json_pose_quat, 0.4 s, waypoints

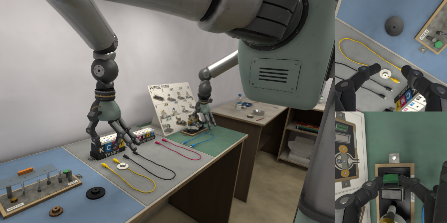R 530 -458 53, 18 -33 -93, -98 -5 -17, 21, tips 0 -21 144, 23 87 142, 0 18 146, -23 79 145. L 462 281 145, 0 0 -100, 88 48 0, 33, tips 0 26 145, 23 -103 129, 0 -25 147, -23 -101 130. Base. Camera -55 627 427, 60 -76 -26, -77 -63 7
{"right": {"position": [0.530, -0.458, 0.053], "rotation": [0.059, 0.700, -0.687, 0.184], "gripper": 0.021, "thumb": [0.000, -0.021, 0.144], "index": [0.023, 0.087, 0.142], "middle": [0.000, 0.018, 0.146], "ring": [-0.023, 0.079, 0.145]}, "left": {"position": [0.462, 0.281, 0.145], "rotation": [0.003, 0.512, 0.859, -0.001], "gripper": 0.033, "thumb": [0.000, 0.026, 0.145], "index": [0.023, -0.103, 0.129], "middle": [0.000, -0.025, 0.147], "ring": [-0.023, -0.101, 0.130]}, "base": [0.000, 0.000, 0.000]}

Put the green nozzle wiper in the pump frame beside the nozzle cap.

{"right": {"position": [0.528, -0.457, 0.050], "rotation": [0.060, 0.701, -0.687, 0.183], "gripper": 0.006, "thumb": [0.000, -0.010, 0.141], "index": [0.023, 0.089, 0.140], "middle": [0.000, 0.003, 0.140]}, "left": {"gripper": 0.034, "ring": [-0.023, -0.103, 0.129]}}
